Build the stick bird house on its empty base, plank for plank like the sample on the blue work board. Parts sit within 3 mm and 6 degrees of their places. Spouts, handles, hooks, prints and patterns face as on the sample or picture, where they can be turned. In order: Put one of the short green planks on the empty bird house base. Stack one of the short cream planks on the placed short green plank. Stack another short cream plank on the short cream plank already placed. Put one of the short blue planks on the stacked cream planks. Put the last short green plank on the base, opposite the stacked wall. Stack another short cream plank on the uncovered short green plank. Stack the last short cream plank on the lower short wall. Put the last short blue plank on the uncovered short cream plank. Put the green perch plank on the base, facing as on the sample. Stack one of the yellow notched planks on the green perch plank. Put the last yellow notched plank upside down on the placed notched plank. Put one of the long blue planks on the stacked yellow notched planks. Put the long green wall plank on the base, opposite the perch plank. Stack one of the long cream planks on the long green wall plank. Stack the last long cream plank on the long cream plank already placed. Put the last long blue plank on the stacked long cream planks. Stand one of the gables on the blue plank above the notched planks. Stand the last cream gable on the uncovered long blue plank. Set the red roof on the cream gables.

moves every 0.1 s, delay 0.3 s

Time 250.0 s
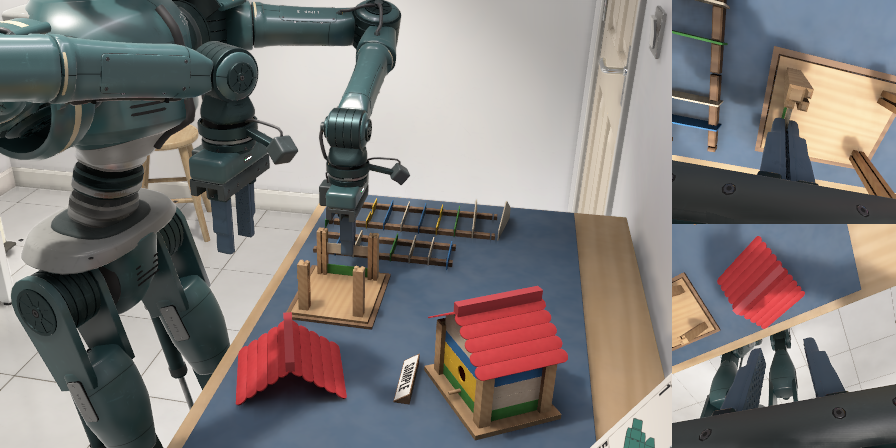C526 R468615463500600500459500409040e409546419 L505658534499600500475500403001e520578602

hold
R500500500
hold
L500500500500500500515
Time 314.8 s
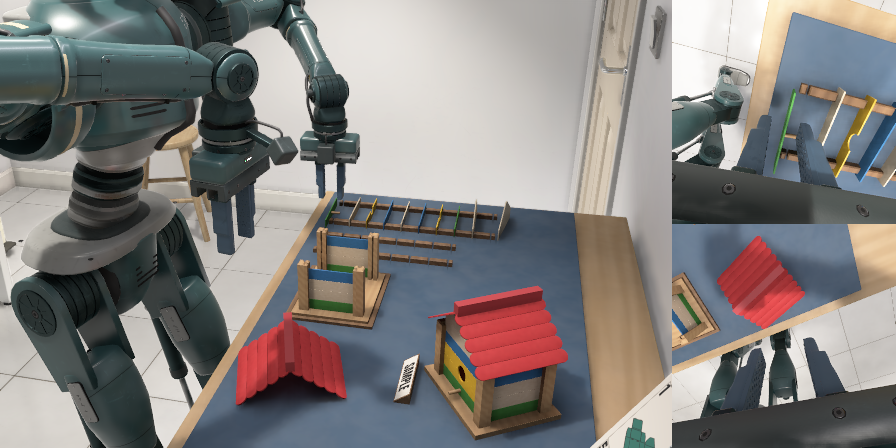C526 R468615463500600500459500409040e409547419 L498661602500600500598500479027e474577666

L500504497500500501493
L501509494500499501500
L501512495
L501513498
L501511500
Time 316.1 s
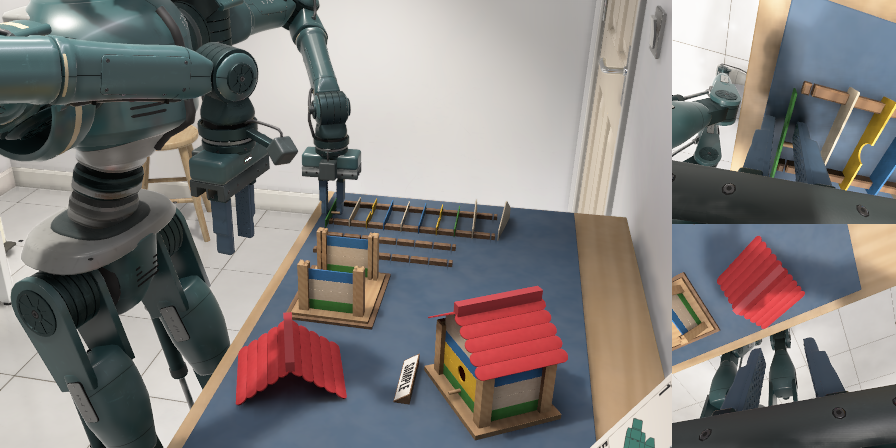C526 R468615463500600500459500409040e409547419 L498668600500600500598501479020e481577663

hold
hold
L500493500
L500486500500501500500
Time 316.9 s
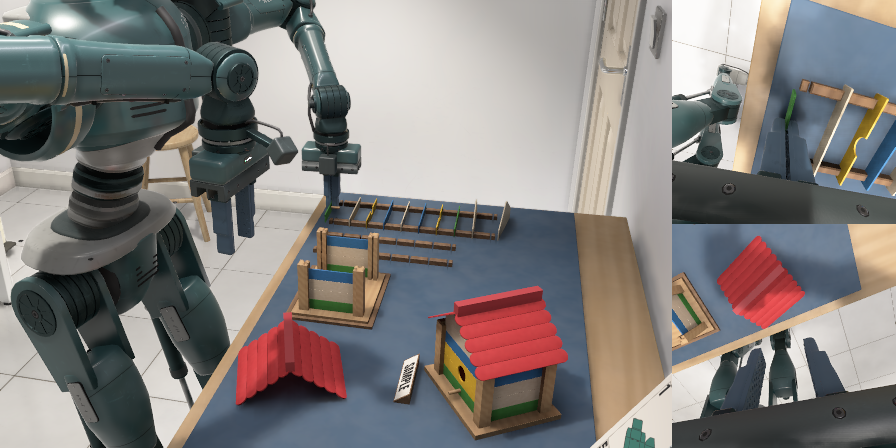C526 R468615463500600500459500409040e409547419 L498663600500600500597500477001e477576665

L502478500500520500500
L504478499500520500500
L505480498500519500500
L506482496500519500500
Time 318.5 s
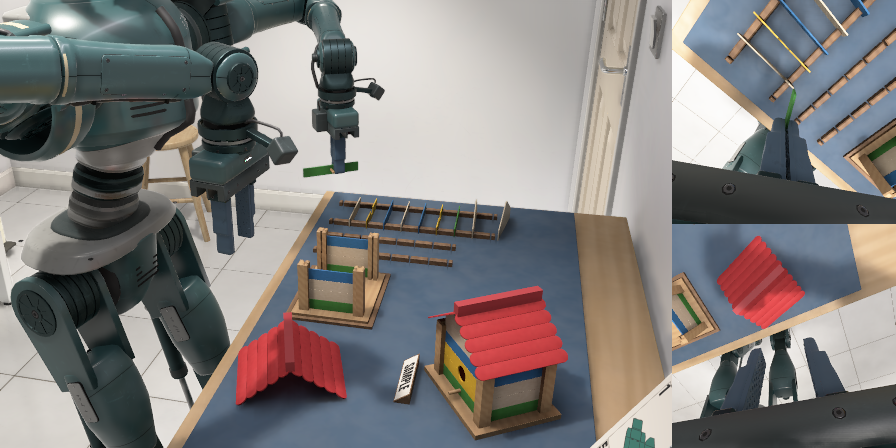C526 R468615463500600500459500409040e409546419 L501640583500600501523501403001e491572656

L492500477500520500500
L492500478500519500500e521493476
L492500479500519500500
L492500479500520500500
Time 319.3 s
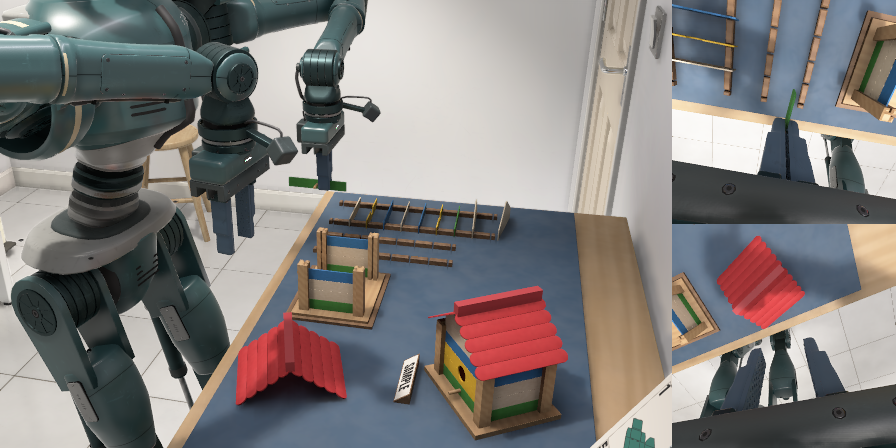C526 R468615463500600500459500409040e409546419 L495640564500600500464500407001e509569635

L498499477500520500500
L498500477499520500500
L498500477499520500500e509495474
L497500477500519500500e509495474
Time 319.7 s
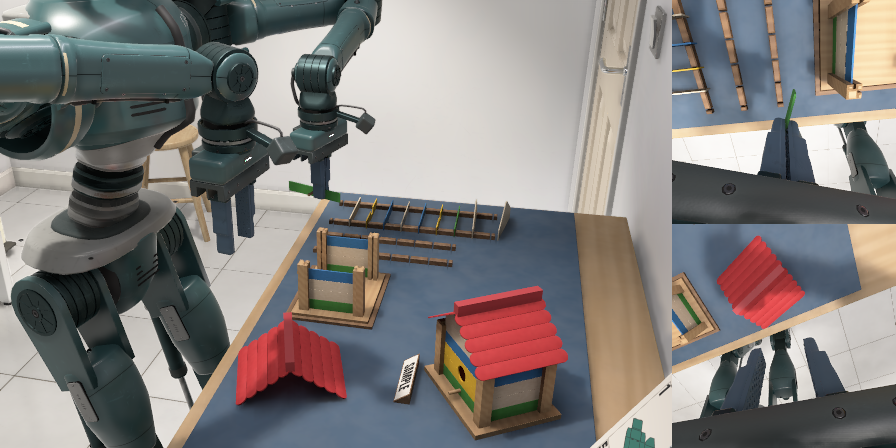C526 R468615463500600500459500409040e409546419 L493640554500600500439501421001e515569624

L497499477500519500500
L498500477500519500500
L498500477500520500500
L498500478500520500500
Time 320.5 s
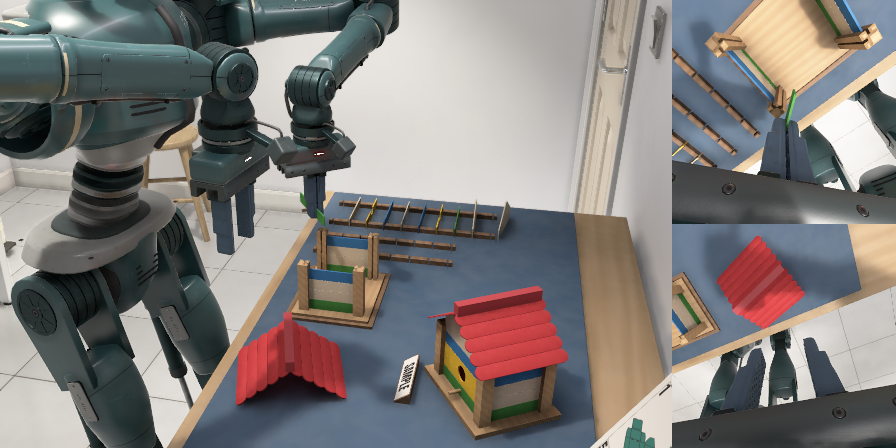C526 R468615463500600500459500409040e409546419 L491640535500600500405500468001e520568601

L498500478500519500500
L498500478500519500500
L498503481499519500500
L498507485499518500500
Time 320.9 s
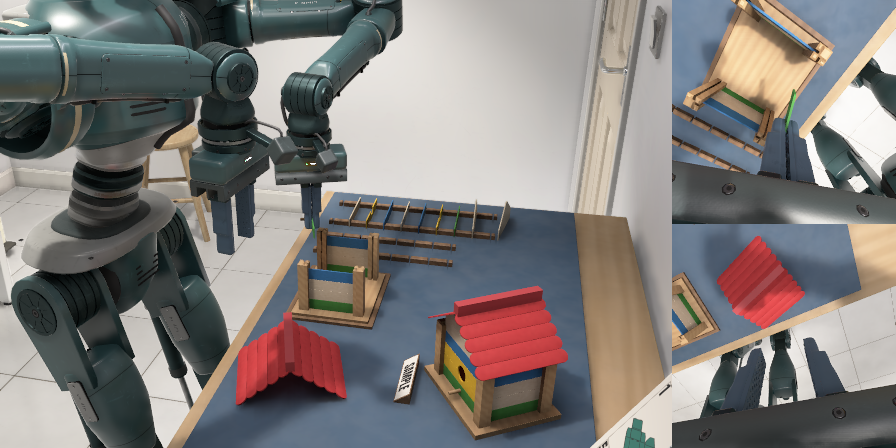C526 R468615463500600500459500409040e409546419 L490640525500600500400500497001e520568591

L499509492500513500500
L500509497500507500500
L500506499500503500500
hold
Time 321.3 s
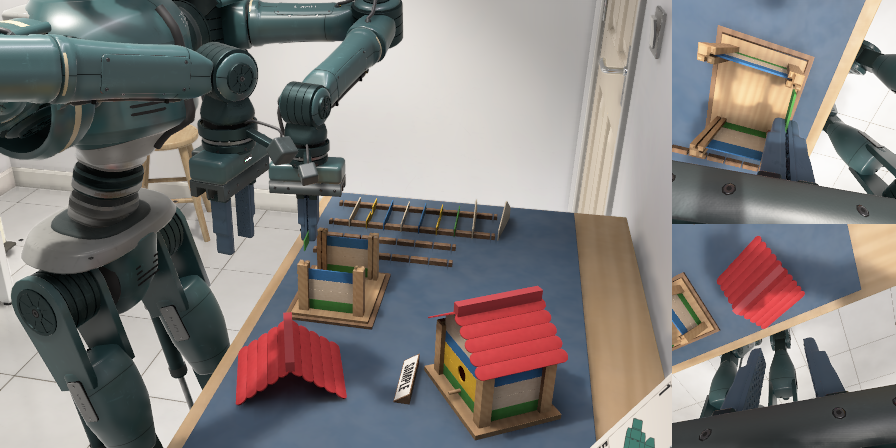C526 R468615463500600500459500409040e409546419 L489643518500600500402500522001e520570585

L500500500
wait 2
L501501502
L502502503
L502502502
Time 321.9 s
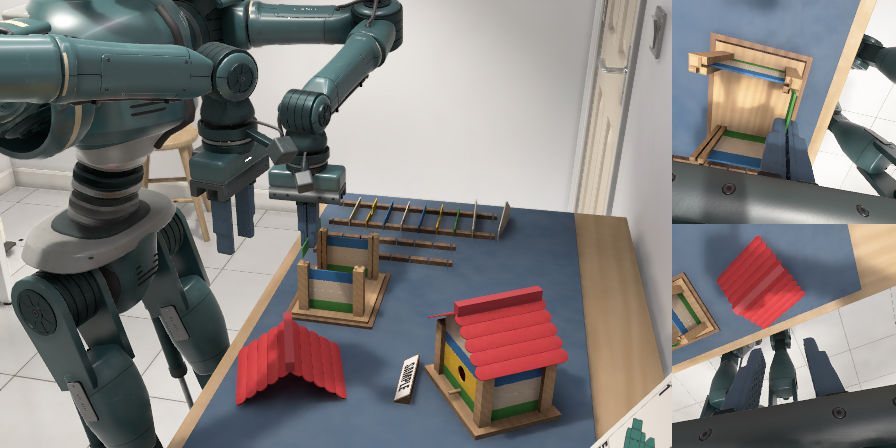C526 R468615463500600500459500409040e409546419 L489644518500600500403500524001e520571584

hold
hold
hold
L500502500501500500500e500499499
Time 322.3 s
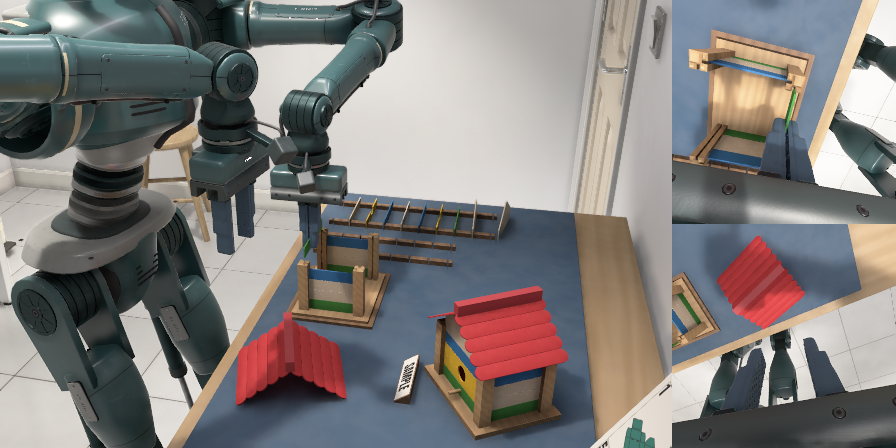C526 R468615463500600500459500409040e409546419 L490645519500600500403500524001e520571585

L499505500501500501500e500498498
L499506500e500502499
L500507500e500505499
L500514500e500508497
L500518500
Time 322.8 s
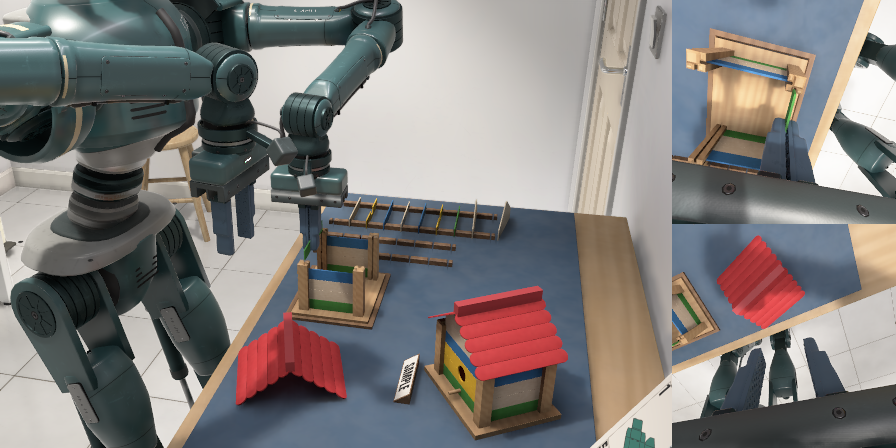C526 R468615463500600500459500409040e409547419 L490646519499600501403499524001e520571584

L500520500
L501520500
L500521500
L500521500
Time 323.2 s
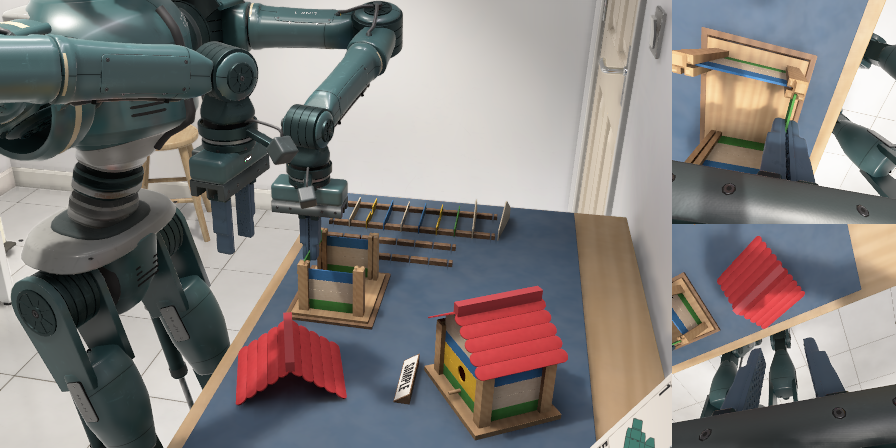C526 R468615463500600500459500409040e409546419 L490652519499600501403499524001e520575584

L500520500
L500518500
L500513500
L500509500
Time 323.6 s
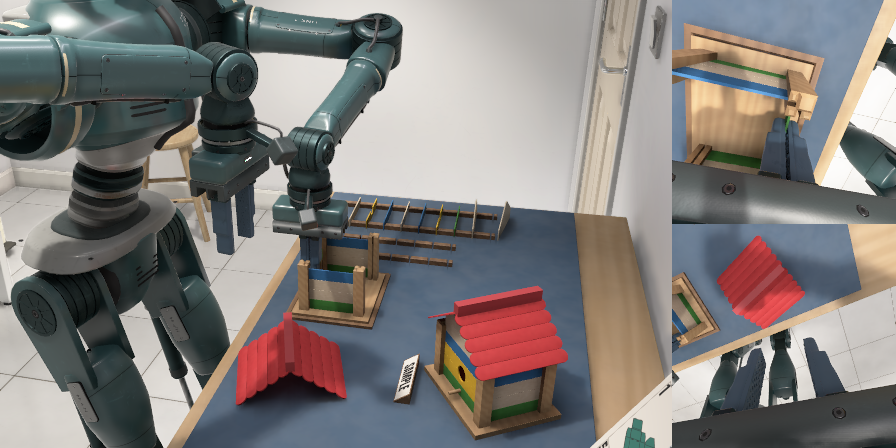C526 R468615463500600500459500409040e409546419 L490661519499600501403499524001e519580582

L500505500
hold
hold
L500500500500500500515
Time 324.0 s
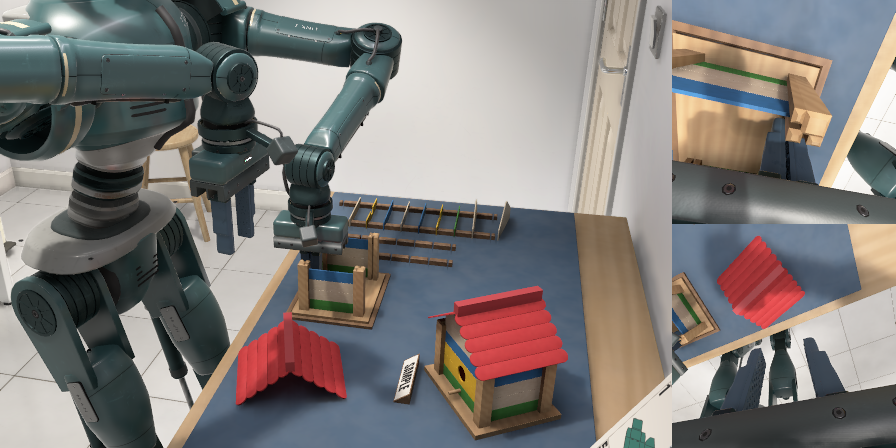C526 R468615463500600500459500409040e409546419 L490666519499600501403499524001e519583582

hold
hold
hold
L500498500
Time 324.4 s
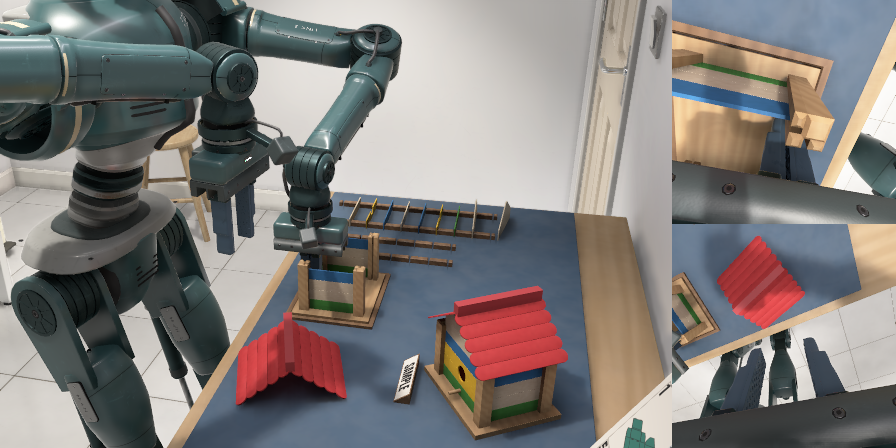C526 R468615463500600500459500409040e409546419 L490667519499600501403499524010e519583582

L500492500
L500484500
L500472500
L500462501
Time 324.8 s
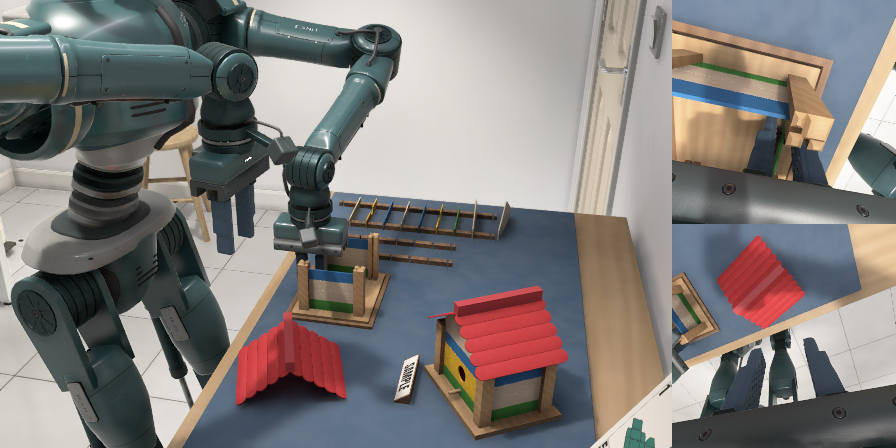C526 R468615463500600500459500409040e409546419 L490666519499600501403499524016e519582582

L501457502
L502457505500500500511e501473510
L507469519e501478523
L513483535
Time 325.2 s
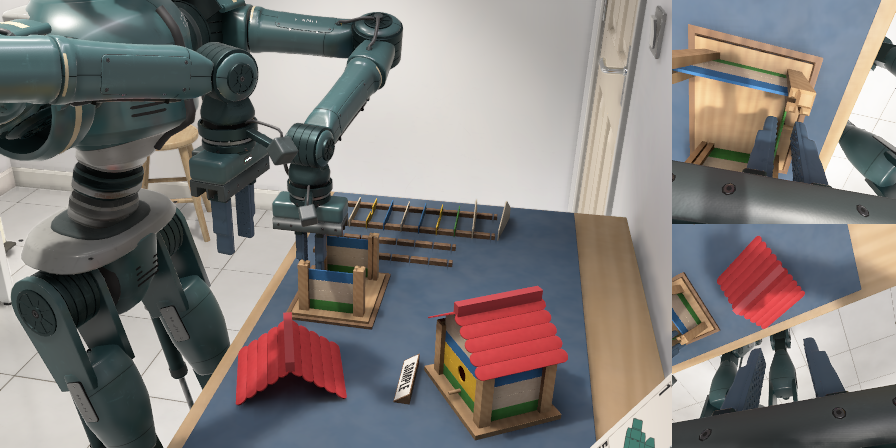C526 R468615463500600500459500409040e409546419 L490653519499600501403499524016e520574585

L516495545500500500500
L518502549
L518505550
L518504550
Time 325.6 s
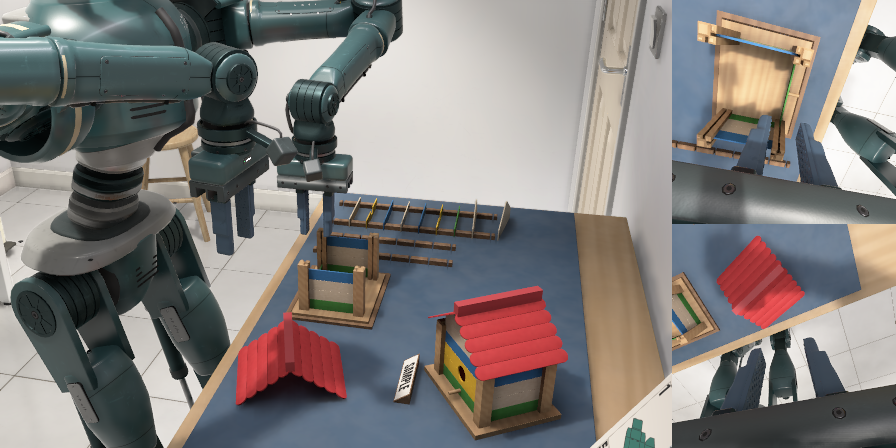C526 R468615463500600500459500409040e409547419 L494641529499600500403499524027e520568600

L518504550e481498553
L518504549e477498551
L518504549
L518505550
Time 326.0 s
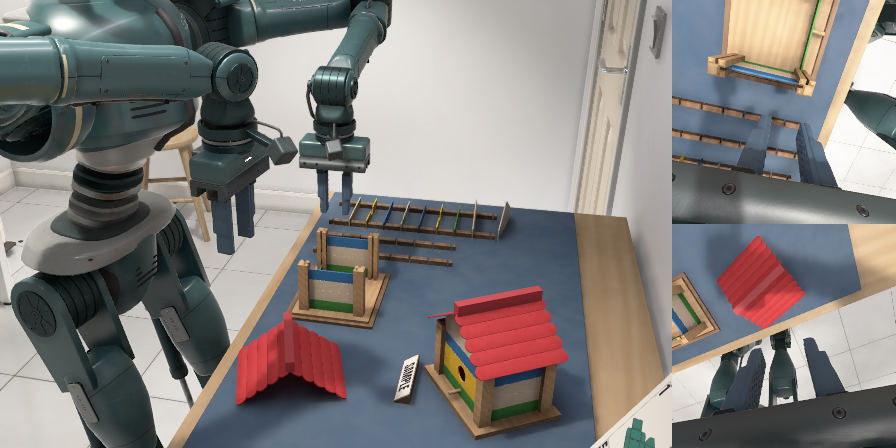C526 R468615463500600500459500409040e409547419 L502643551499600500403499524027e514568625

L518504549
L518505550501500499500
L517509547
L516516543
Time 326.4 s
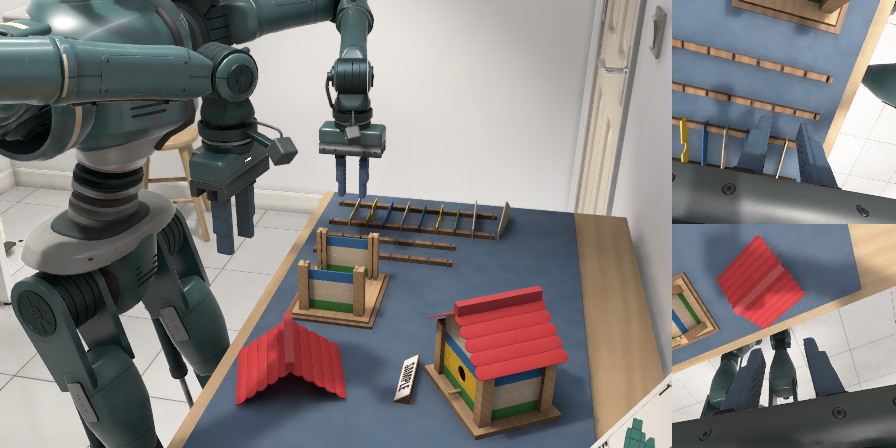C526 R468615463500600500459500409040e409547419 L510645572499600500403499524027e501571646

L511527529500500500500
L506534515
L502530506
L501521501
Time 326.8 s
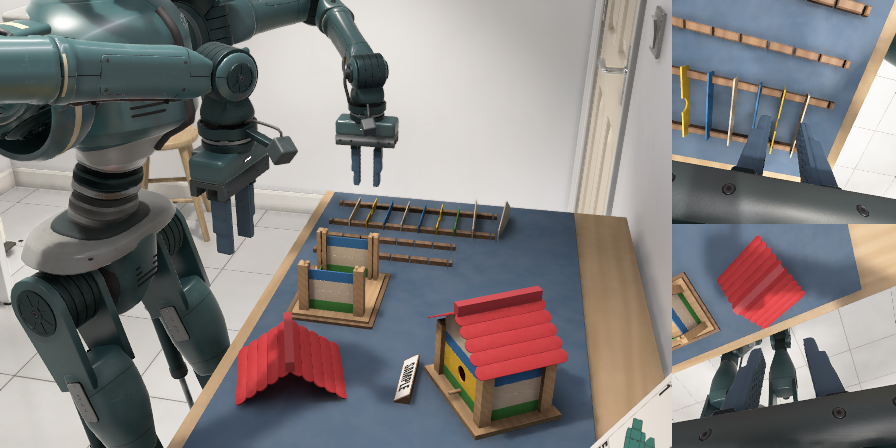C526 R468615463500600500459500409040e409547419 L517650591500600500403500524027e489574657

L500511500
hold
hold
hold
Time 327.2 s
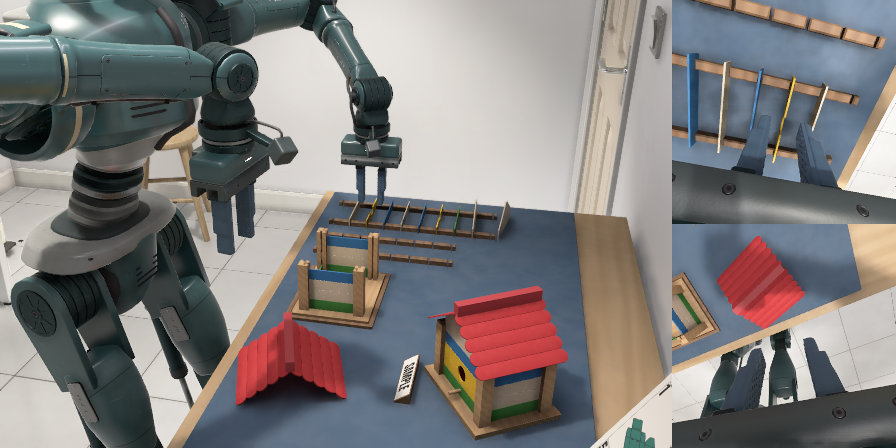C526 R468615463500600500459500409040e409547419 L518661593500600500403500524027e491576656

L499504496500500500493
L498508494
L498512495e509498494
L499513498500500499500e507499494
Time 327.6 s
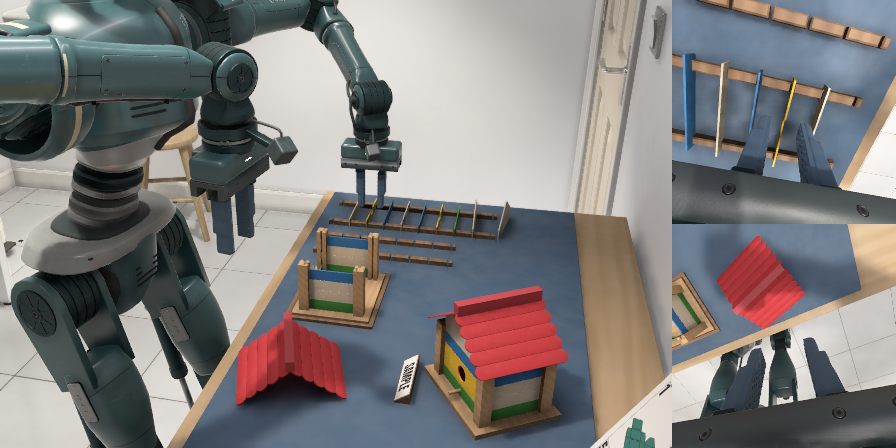C526 R468615463500600500459500409040e409547419 L518662593500600500403500524027e492576655

L500511499
L500508500
L500504500
hold
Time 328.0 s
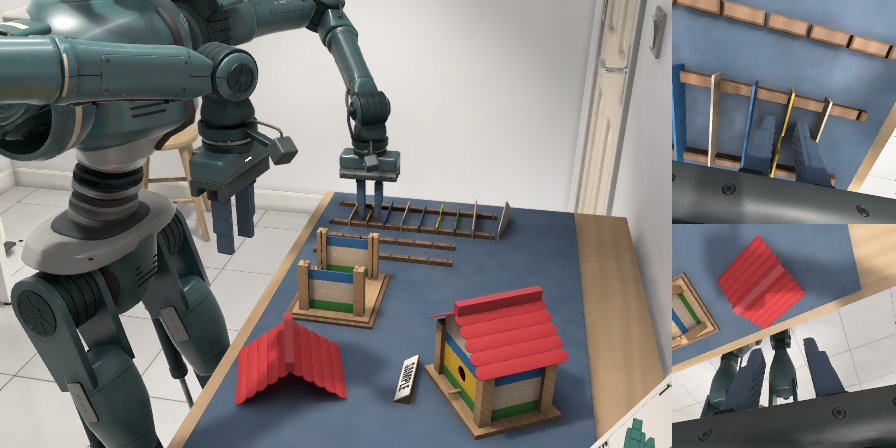C526 R468615463500600500459500409040e409547419 L517667591501600500403500524020e495576653

hold
L500500500500500500480
hold
hold
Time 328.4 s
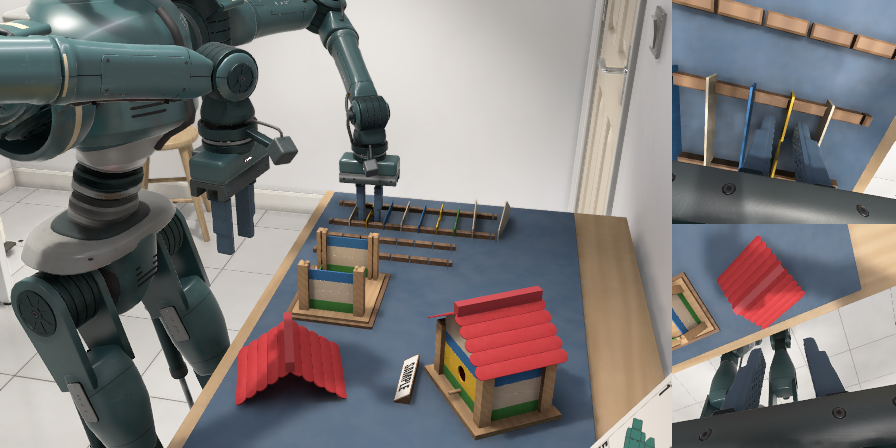C526 R468615463500600500459500409040e409547419 L517668591501600500403500524020e495576653

hold
L500499500
L500494500
L500487500
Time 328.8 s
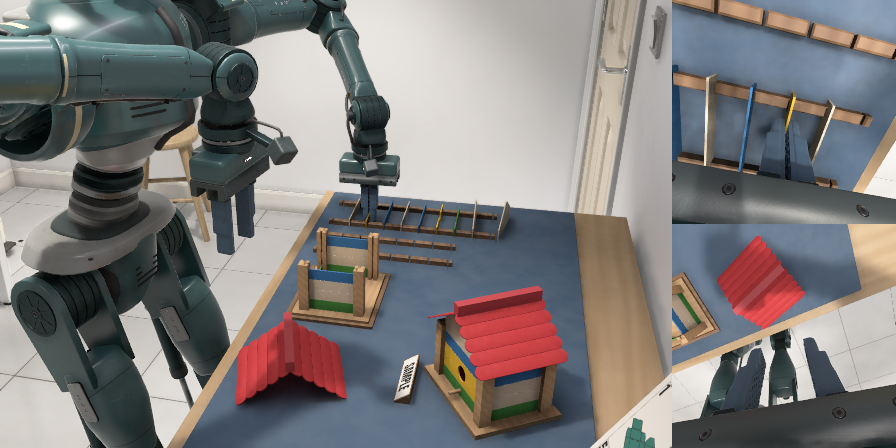C526 R468615463500600500459500409040e409547419 L517668591501600500403500524001e495576653

L500480500
L500473500
L500463499
L498456497
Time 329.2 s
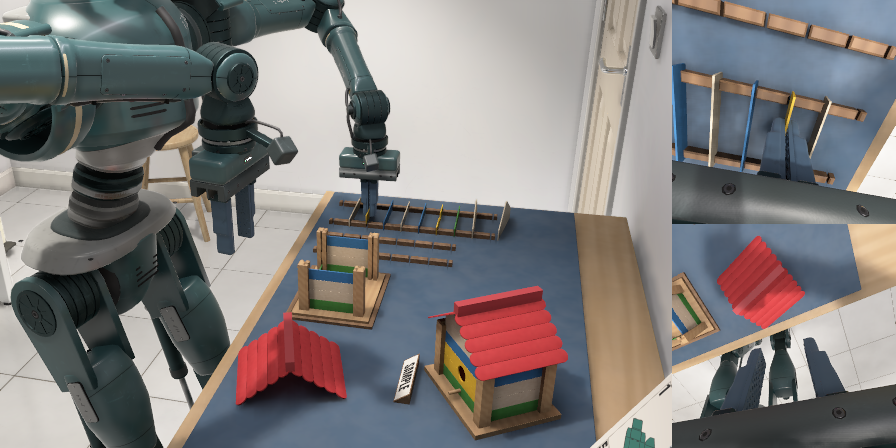C526 R468615463500600500459500409040e409547419 L517663591501600500403501524001e493575654

L494457486
L490465474500500501500
L487479462
L484492456e534489468
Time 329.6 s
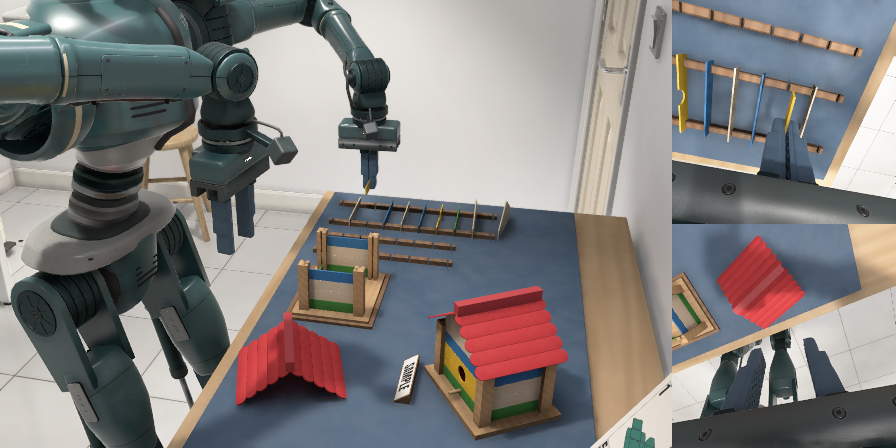C526 R468615463500600500459500409040e409547419 L516646589501600500403501524001e490573657

L482498452e538489458
L483499452e535493457
L483501452e532496453
L483501453e528496450
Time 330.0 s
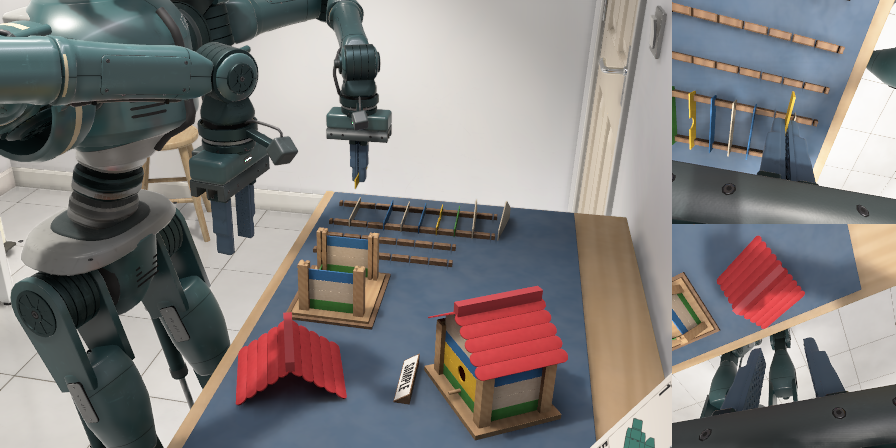C526 R468615463500600500459500409040e409547419 L509640571500600501403500524001e503569644

L483500452e524496446
L482500452e520498446
L483500452e516500448
L483499453499500501500e510500446
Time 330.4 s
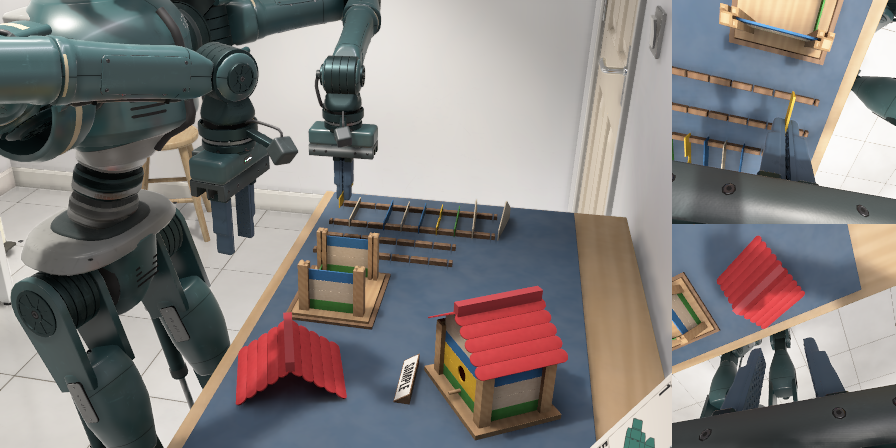C526 R468615463500600500459500409040e409547419 L502641551500600501403500524001e516567621

L483500453
L484500454
L486503464
L490507474
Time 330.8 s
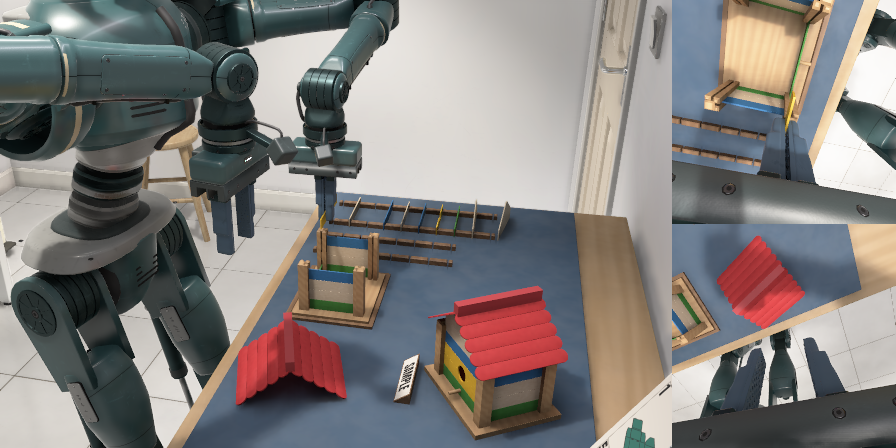C526 R468615463500600500459500409040e409547419 L494641530499600501403499524001e520567598

L495509486
L499509495
L501506500
hold
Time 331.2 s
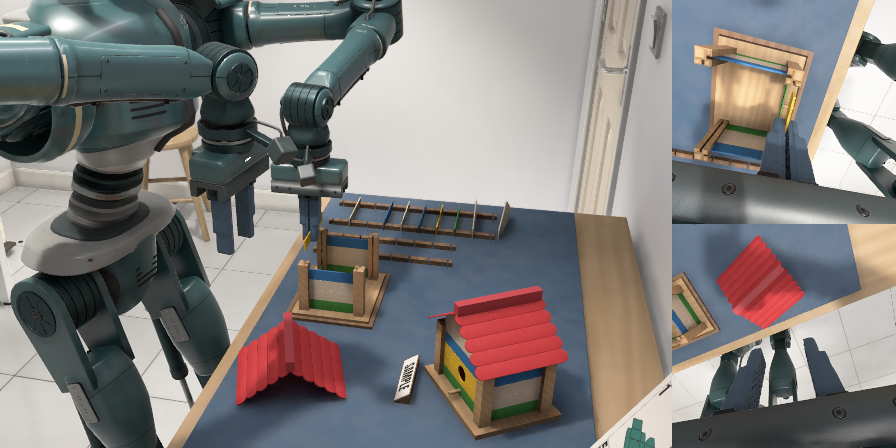C526 R468615463500600500459500409040e409547419 L490643519499600500403499524001e520569584

hold
hold
L500502500
L499505500
L499507500
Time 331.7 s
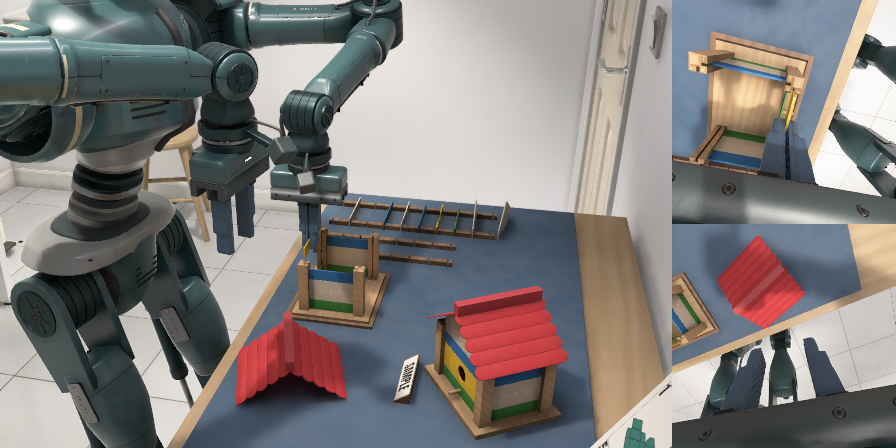C526 R468615463500600500459500409040e409547419 L490645518499600500403499524001e520570584

L500508500
L500512500
L500517500
L500520500
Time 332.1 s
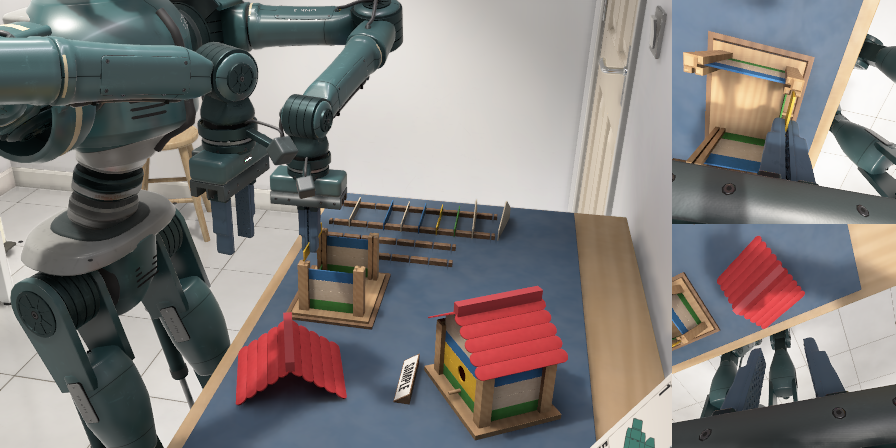C526 R468615463500600500459500409040e409547419 L490647518499600500403499524001e520572584

L500521500
L501521500
L500519500
L500515500
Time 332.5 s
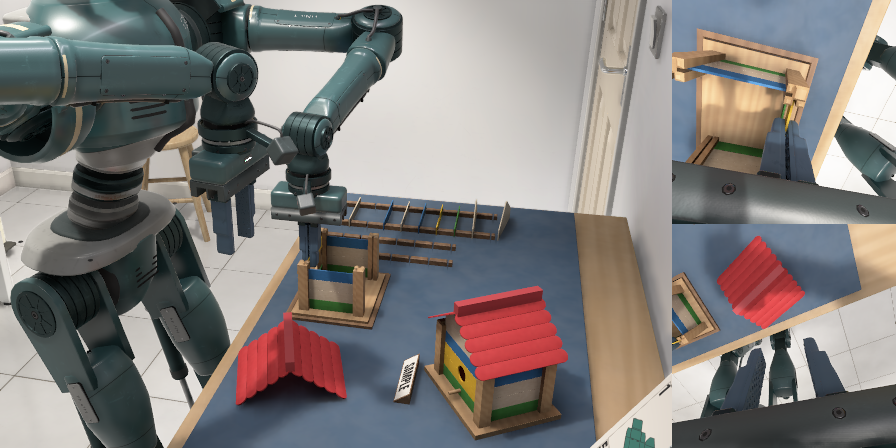C526 R468615463500600500459500409040e409547419 L490655519499600500403499524001e520576583

L500510500
hold
L500501500
hold
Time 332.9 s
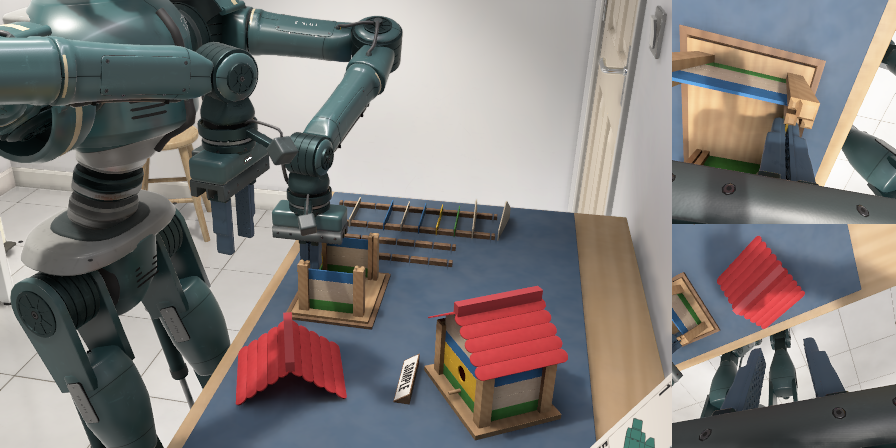C526 R468615463500600500459500409040e409547419 L490662519499600500403499524001e519580582

hold
L500501500500500500515
hold
hold
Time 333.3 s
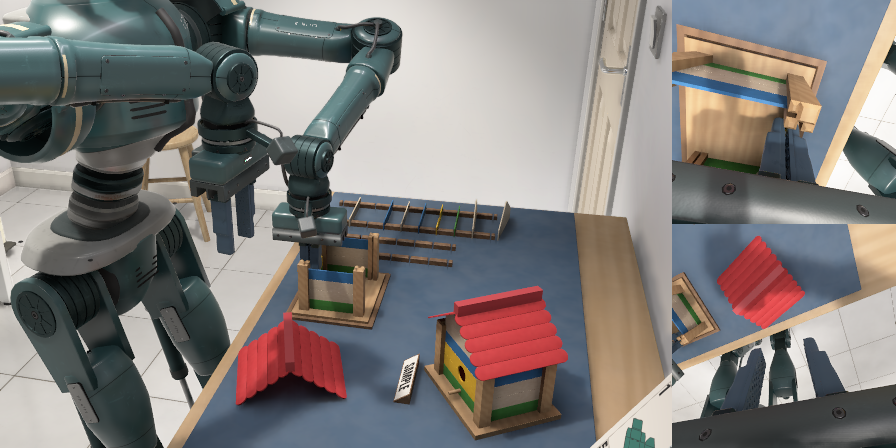C526 R468615463500600500459500409040e409547419 L490662519499600500403499524001e519580582

hold
L500498500
L500492500
L500485500e501489502
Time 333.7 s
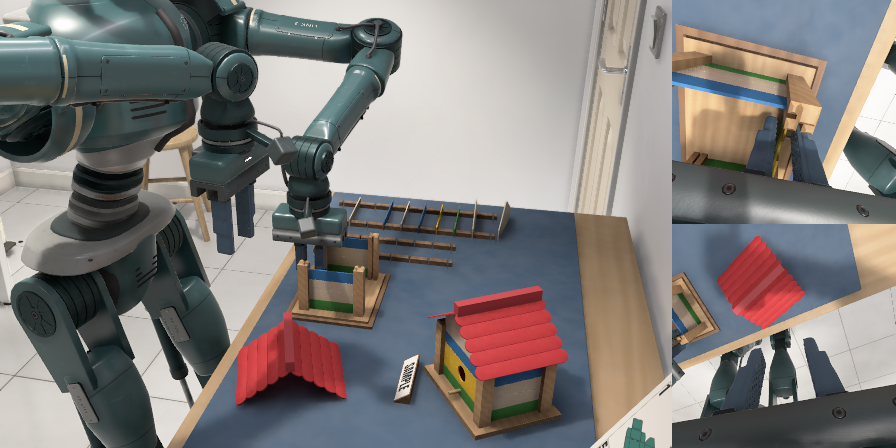C526 R468615463500600500459500409040e409547419 L490662519499600500403499524016e519580582

L500474500e501482502
Re501500500 L501464501500500500511e501477505
L504460505
L509463510
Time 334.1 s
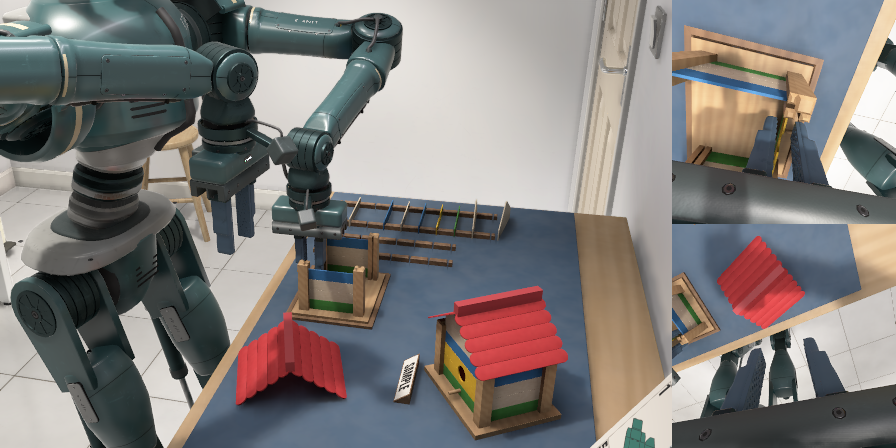C526 R468615463500600500459500409040e409546419 L490656518499600500403499524016e519576583

L519478522
L529492532
L534501537
L534503538
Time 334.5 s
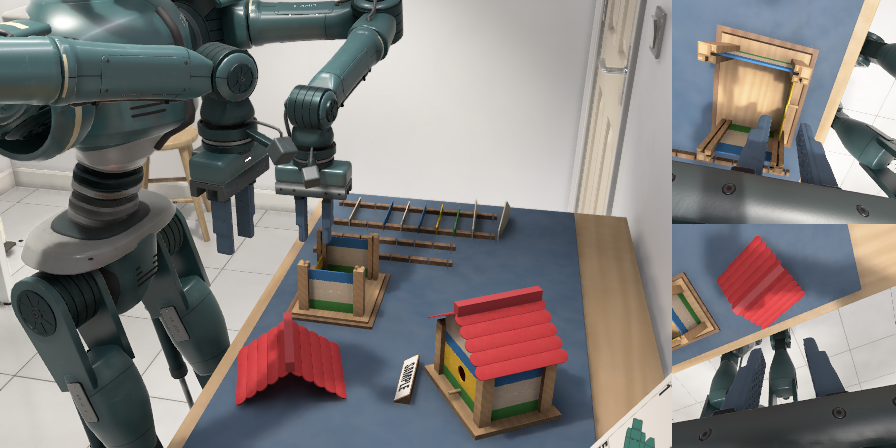C526 R468615463500600500459500409040e409547419 L494641523499600500403499524027e520568591

L533504538
L534504538e490499541
Re499500500 L534504537e490499537
L534503537e488501535
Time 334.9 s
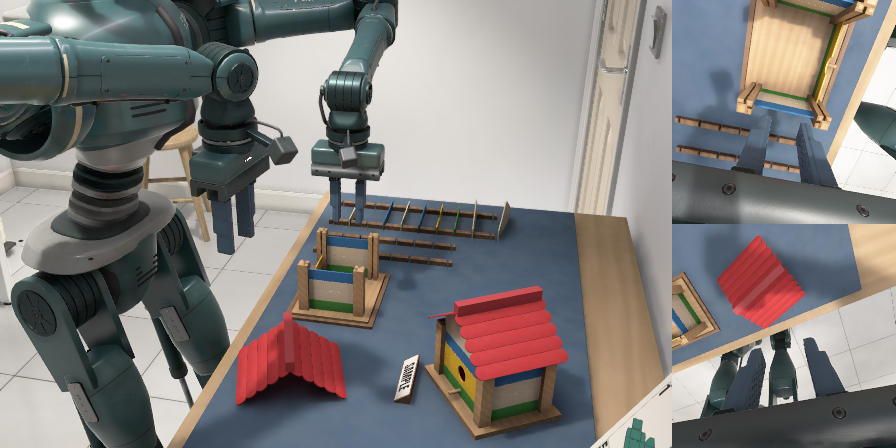C526 R468615463500600500459500409040e409547419 L509642539499600500403499524027e519568611

L534503538e487500532
L534504538e487502528
L535503537
L534503537500499499500
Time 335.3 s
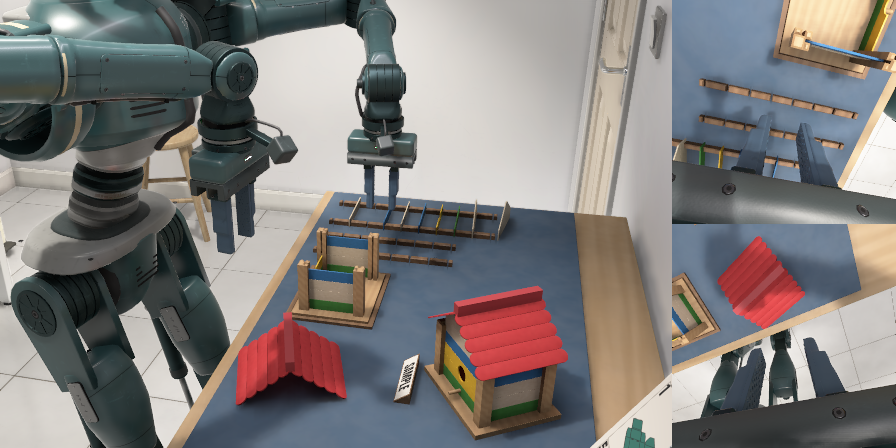C526 R468615463500600500459500409040e409547419 L523644555499600500403499524027e514568626

L534503538
L533504537
L531510534
L528517530
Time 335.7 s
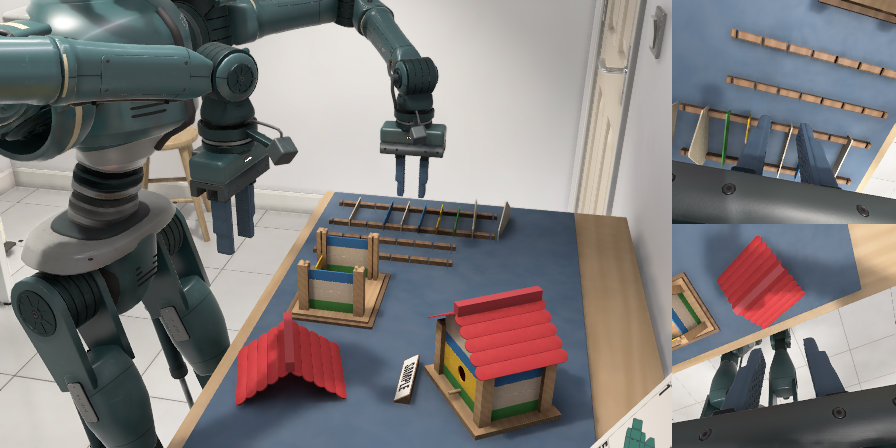C526 R468615463500600500459500409040e409547419 L538645571500600499403500523027e508570637

L520527521
L510533511
L503530503e505507493
L501521500
